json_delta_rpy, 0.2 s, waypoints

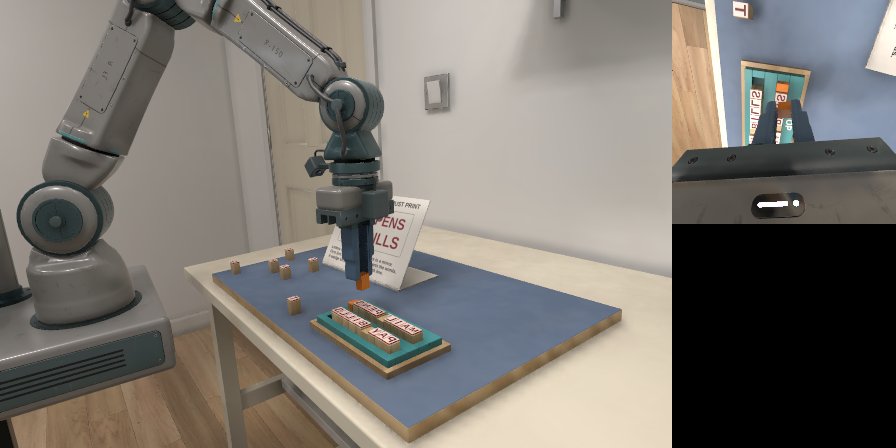R 411 -300 98, -3 -1 -100, 96 29 -3, 16. Base. Camera 109 -812 299, 46 86 -22, 87 -48 -7

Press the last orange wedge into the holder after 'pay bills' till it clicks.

{"arm": {"position": {"x": -43.3, "y": 16.5, "z": -19.0}, "rotation": {"roll": 1.1, "pitch": -1.8, "yaw": -12.9}, "grip": 0.00}, "base": {"forward": 0.8, "left": 0.0, "turn_left": 0.0}}
